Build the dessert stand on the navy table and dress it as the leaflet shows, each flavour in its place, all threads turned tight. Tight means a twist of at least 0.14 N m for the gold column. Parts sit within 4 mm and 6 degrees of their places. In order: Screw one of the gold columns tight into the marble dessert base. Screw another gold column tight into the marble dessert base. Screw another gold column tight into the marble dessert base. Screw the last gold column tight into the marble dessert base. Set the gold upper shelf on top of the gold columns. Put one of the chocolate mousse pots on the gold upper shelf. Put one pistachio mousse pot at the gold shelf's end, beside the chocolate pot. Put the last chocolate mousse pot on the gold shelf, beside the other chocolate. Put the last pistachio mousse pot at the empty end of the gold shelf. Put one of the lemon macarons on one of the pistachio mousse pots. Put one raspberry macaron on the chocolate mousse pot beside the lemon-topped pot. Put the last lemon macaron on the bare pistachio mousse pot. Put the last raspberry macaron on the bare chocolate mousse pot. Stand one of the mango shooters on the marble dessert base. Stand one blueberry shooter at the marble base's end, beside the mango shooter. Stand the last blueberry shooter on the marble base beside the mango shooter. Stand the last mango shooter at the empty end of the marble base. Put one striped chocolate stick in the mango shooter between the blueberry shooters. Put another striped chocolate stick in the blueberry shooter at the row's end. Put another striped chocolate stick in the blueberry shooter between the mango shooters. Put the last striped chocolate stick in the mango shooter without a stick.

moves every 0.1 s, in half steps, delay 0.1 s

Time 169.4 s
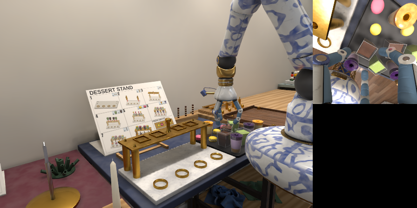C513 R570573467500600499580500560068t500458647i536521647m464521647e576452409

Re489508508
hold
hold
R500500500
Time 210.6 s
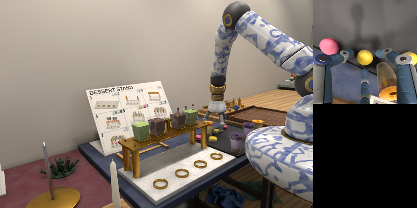C513 R572594505500600501422500438053t500465646i530517646m470517646e573470451

Rt500501500i498499500
Rt500505499i493496498m506496498
Rt500504500i497498500m503498500
Rt500509501i493496501m507496501
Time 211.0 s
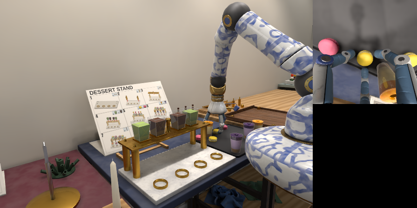C513 R572595505500600501422500438043t500470646i525514645m475514645e573470451

Rt500500501i500500501m500500501
Rt500502499i496498499m504498499
R500498500500498500500t500503500i497498500m502499500
Rt500505500m503498500
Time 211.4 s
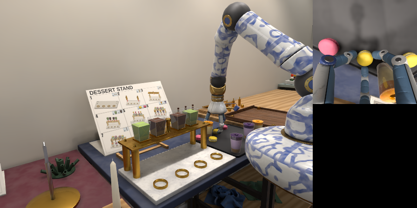C513 R572595505500600501422500438037t500472646i522513646m477513646e573470451

R500500500i497498501m502499501
Rt500501500i499499500m501500500
Rt500503499i496498498m504498499
Rm504498498
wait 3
R500468500
